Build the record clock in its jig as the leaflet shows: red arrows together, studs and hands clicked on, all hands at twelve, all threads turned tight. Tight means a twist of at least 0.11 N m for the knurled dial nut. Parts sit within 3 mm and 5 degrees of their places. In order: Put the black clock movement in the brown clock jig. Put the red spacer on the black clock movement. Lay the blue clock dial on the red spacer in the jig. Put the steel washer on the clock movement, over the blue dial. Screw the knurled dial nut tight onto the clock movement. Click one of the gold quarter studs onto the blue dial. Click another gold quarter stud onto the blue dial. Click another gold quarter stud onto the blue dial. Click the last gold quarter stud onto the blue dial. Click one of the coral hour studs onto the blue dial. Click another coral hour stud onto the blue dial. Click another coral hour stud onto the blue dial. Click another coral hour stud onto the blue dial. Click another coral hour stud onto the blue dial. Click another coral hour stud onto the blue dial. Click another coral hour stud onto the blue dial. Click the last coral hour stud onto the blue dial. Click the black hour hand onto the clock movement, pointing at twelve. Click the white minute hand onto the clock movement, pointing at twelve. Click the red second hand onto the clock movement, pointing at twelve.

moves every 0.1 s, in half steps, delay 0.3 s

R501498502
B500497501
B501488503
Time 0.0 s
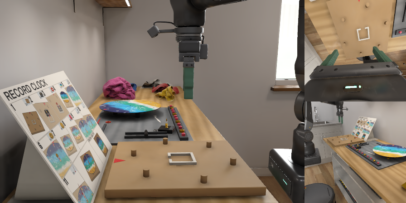C511 R521529430500600500509500600110e605442456

B502476505
B502464508
B503454510
B503446512
R501500502 B504441514
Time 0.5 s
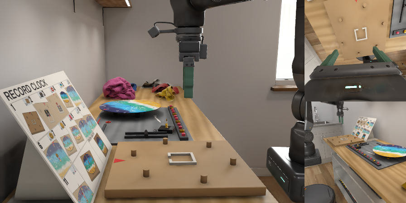C511 R521529436500600500508500600110e605442461

B504438515
B505437514
B505438514
B504441514
B503447512
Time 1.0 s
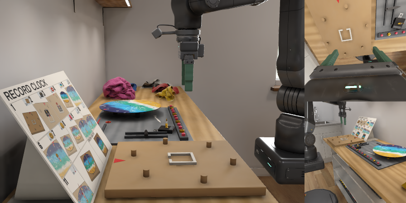C511 R524529461500600500503500600110e606442489

B503455510
B502465508
B501476506
B501488503
hold
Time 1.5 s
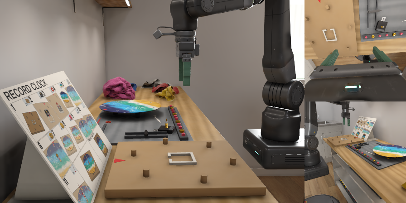C511 R524529486500600500499500600110e605442518

hold
hold
hold
R501502504500500500466
R497514515500502500500
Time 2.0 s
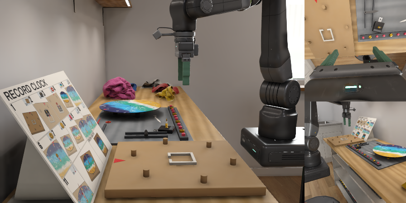C511 R524529489500600500498500600110e605442524

R491528530500506500500
R486550550500510500500
R480568565500514500500
R478578577500516500500
R476582581500518500500
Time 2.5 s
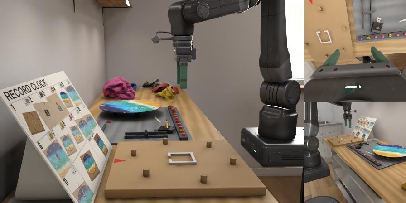C511 R522536495500600500502500600078e603442524

R476584584501518502500
R476584581501518502500
R478578574500516503500
R482572564501514502500
R490558539
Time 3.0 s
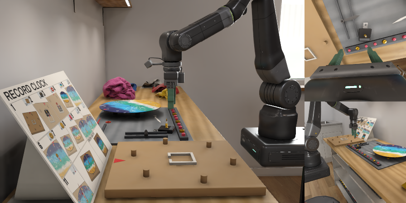C511 R516557515501600500517500599076e593445526

R497544515500502500500
R501522504
hold
R503498500
hold
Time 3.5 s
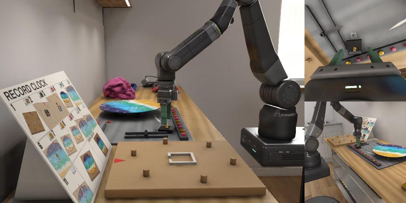C511 R512574526501600500525500597076e579451527

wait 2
R503498500
hold
R503498500
hold
R503498500
hold
R502506499
R502520496
R503530495
R503528497
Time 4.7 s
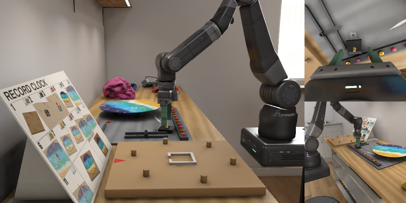C511 R512573526500600500525500597076e579451527

R502516499500500503500
R501506502
hold
hold
R502498499500500500469
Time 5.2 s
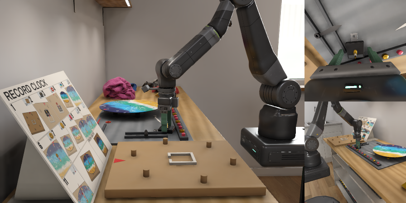C511 R513580525500600500525500597076e576453526

hold
hold
hold
hold
hold
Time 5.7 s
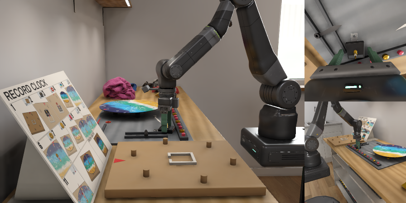C511 R513580525500600500525500597068e576453525

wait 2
R503480500
R502458496
R504436479
R504426458
R508442427500494500500
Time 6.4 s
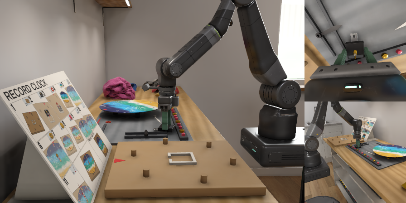C511 R513577525500600500525500597055e577452526

R509466397500486500500
R509486384499486498500
R511496383499488498500
R511500383500488500500
R511498383498488501500
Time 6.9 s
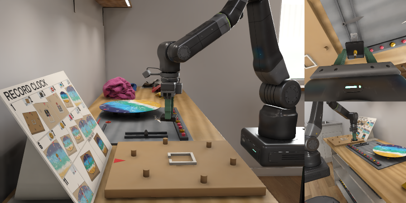C511 R514563506499600500519500598055e586448522

R509498384497488500500
R509498384497490500500
R511500383500490500500
R510500386500488500500
R510500394498488501500
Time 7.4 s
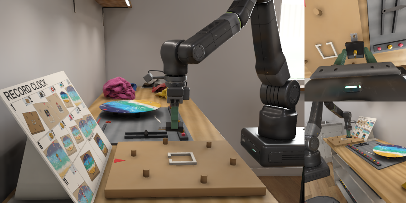C511 R517563473500600500508500600055e586452508

R508504411497490500500
R505518449
R502530483
R502520499
hold
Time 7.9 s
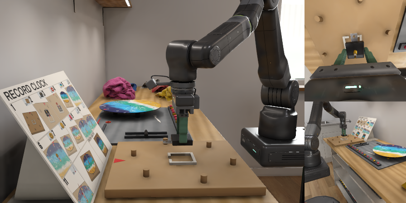C511 R519564445500600500498500600055e585459493

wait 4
R503498503
hold
hold
hold
R500512503
R500526503
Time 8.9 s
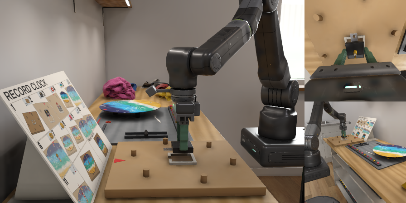C511 R519568444500600500498500600055e583461490

R500528503
R503520503
R503514503
R501510502
R501506502
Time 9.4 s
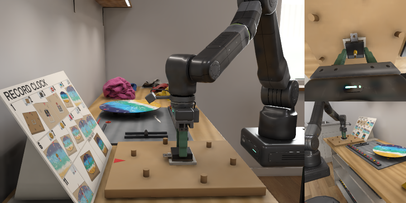C511 R519574444500600500498500600055e582463489

hold
hold
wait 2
R501498502501500502521
hold
R501498502
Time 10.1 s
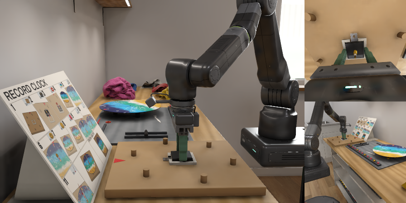C511 R519576444500600500498500600055e581464488

hold
hold
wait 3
R503478503
R503452503
R499424508
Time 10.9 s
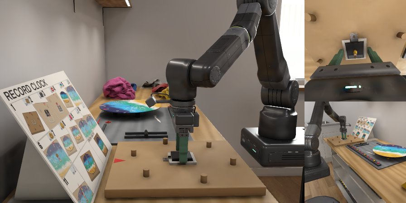C511 R519576444499600500498500600076e581464488

R493406516
R481400536
R468408559499498498460
R456432582499488498460
R446458595500478500460
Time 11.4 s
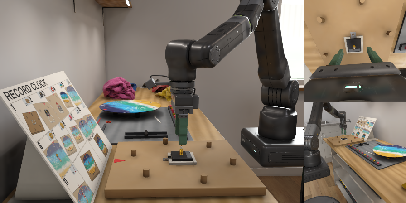C511 R517558446499600500498500600076e586457496

R442480603501478502500
R439492606501482502464
R440498608500484500500
R440500608500484500500
R440498608501484502500
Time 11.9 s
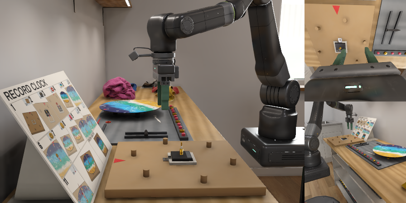C511 R503545471500600499484500599038e581454508

R439498606503484500500
R439498606501484502500
R442500606501484502500
R442498606501484502500
R439498606500484500500
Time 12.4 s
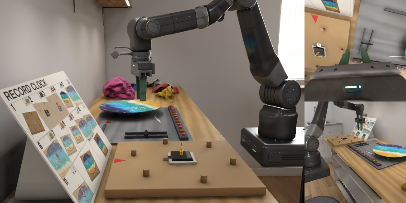C511 R485545500500600500468500595034e571457518

R439498606500484500500
R441500605501484502500
R442498606501484502500
R442500603501484502500
R448510594501482502500
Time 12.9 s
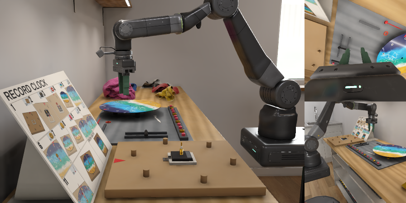C511 R470545526500600499455501589034e560463527

R456522579500482500500
R465538562500490500500
R474552547501496502500
R484564531
R491568518
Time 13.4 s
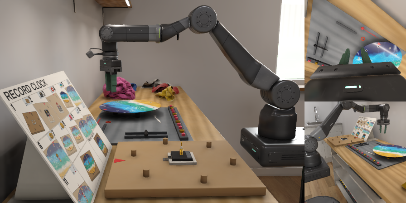C511 R454547553500600499441501581034e545477538

R496560508
R500544503
R503522500
hold
hold
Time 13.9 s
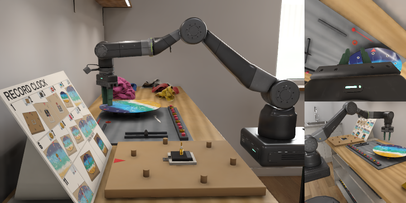C511 R450565561500600500439500579034e538486542

R502498499
hold
hold
R502498499
R502498496
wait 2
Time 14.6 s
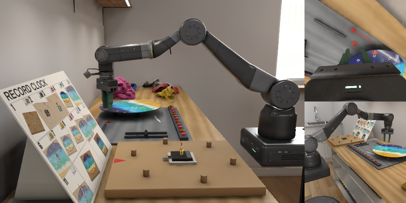C511 R450567561500600500439500580034e538486542

hold
R503518500
R504540499
R504554499
R502558499
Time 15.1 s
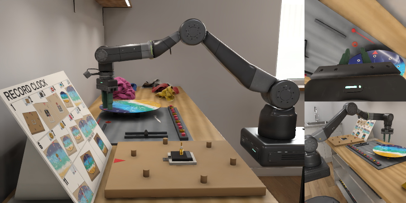C511 R450569561499600500439500580034e538487542

R502548499
R503530500
R503514500500500500500
hold
R502500499
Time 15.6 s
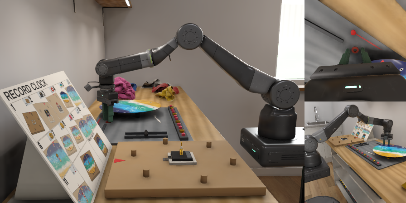C511 R450581560500600500439500580034e536491542

R502500499500500500486
hold
hold
hold
hold
R502500499500500500497
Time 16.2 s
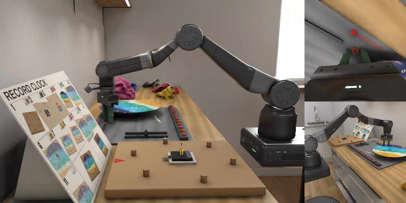C511 R450582561500600500439500580022e535491542

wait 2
R502478499
R503454497
R508424488
R517408476
R531408452
